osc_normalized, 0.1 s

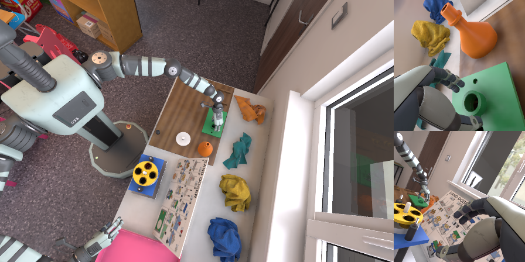R 534 -238 1006, -15 64 -75, 48 71 51, 50, tips 13 8 105, 20 71 105, 5 71 105, -8 34 55. L 585 459 807, -1 0 -100, -80 60 1, 51, tips 12 -7 104, 20 -71 105, 5 -72 105, -8 -34 56. Base. Camera 677 -5 1829, -14 33 -93, 79 60 10

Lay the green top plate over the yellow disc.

[0.000, 0.000, 0.000, 0.000, 0.000, 0.000, -0.23, 0.000, 0.000, 0.000, 0.000, 0.000, 0.000, 0.000, 0.000, 0.000, 0.000, 0.000, 0.000, -0.001, 0.001, -0.036, 0.000, 0.000, 0.000, -0.27, 0.000, 0.000, 0.000, 0.000, 0.000, 0.000, 0.000, 0.000, 0.000, 0.000, 0.000, 0.000, 0.000, 0.000, 0.000]
